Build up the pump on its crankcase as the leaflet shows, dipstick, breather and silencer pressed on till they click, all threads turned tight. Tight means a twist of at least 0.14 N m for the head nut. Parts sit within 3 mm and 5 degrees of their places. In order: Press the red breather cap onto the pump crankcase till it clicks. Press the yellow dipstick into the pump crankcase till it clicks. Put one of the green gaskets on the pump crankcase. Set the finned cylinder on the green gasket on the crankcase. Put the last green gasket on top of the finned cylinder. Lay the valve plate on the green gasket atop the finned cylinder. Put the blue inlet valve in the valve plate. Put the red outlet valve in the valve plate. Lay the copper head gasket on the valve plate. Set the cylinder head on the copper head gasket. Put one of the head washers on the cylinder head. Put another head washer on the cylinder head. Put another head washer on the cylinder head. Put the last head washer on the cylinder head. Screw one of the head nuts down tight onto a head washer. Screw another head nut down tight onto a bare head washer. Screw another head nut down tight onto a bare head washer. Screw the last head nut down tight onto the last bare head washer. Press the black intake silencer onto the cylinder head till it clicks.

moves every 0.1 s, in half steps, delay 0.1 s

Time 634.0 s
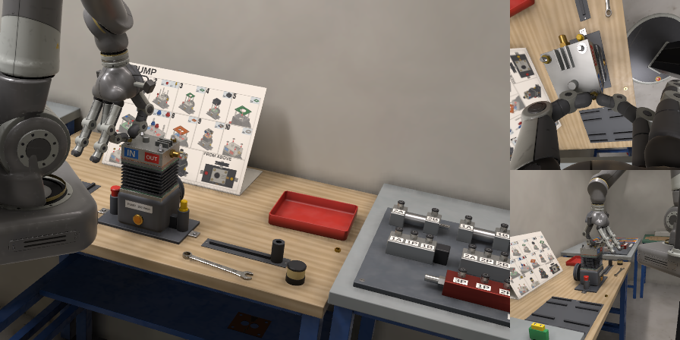C523 R443647634516599505440514422006t500483658i530619662m500512660r470621660e419518553

R500500500504518502500i500493506r500491507
R500500500510558503500i500496503r500491507
R500500500514586505500i500498501r500493505
R500500500515594507500i500498502
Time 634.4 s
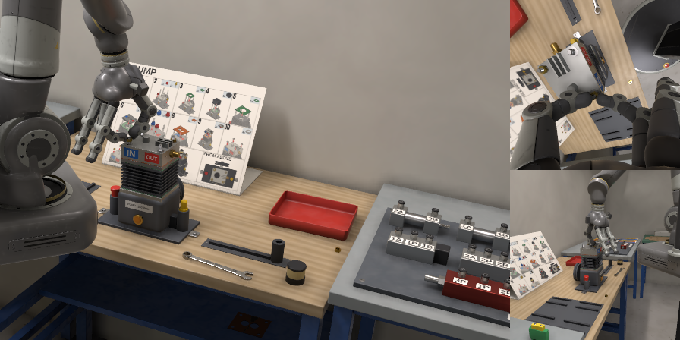C523 R443647634516599506415517451006t500483658i530610669m500512660r470611668e418518553

R500500500515592507500i500496502m500492496r500497502
R500500500514594505500r500497502
R500500500514596505500i500499500
R500500500517596506500
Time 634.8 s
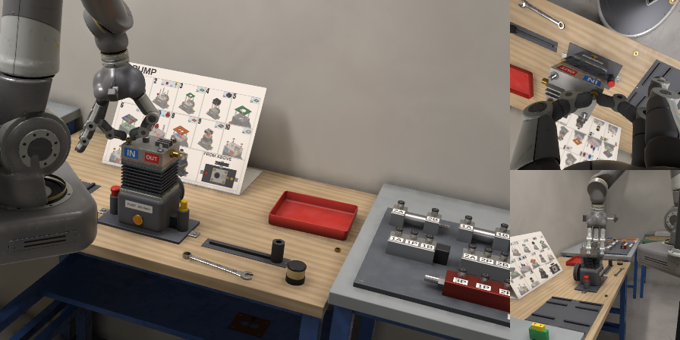C523 R443647634516599505403514521005t500483658i530602674m500512660r470607671e419518553

R502500500517596506500
R502500500516596504500
R502500500514596505500
R502500500515596507500
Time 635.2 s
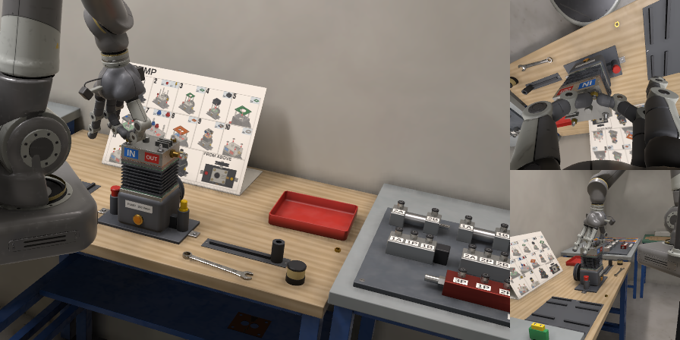C523 R443647634516599506443505582005t500484658i530602674m500513661r470607671e419518553

R502500500517596506500
R502500500516596504500
R502500500516596504500
R502500500516596504500
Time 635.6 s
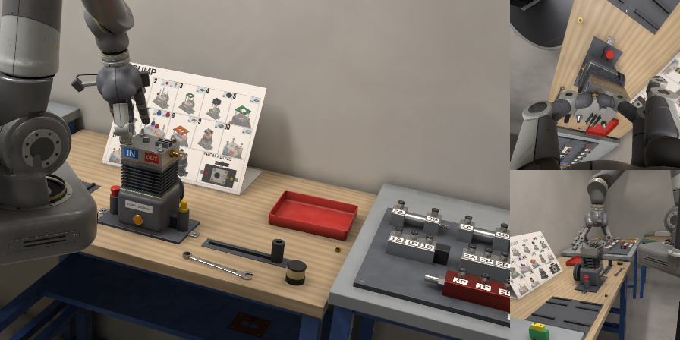C523 R443647634516599506513492599005t500484658i530602674m500513661r470607671e418518553

R502500500517596506500
R502500500513574505500i500506496m500491494
R502500500506536501500
hold
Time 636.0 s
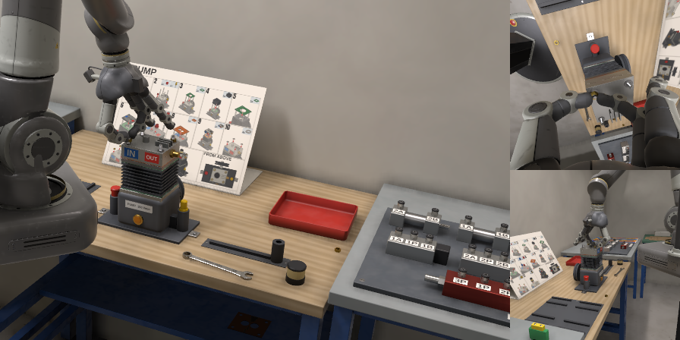C523 R443647634516599506561485578005t500484658i530602674m500513661r470607671e418518553

hold
R502500500500496500500t500503499i500505497m500493495
R502500500498488500500t500501500i500502499m500497499
R500500500492454497500t500499500i500499500m500501500
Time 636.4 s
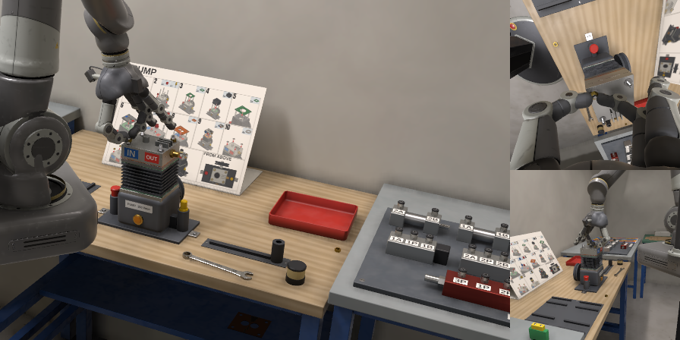C523 R443647634516599506558486580005t500484658i530604673m500513661r470607671e418518553

R500500500487420495500t500498500i500498501m500503500
R498500500486406495500t500496500m500504500
R498500500484404496500
R498500500483404494500t500499500i500510494m500503500r500508494
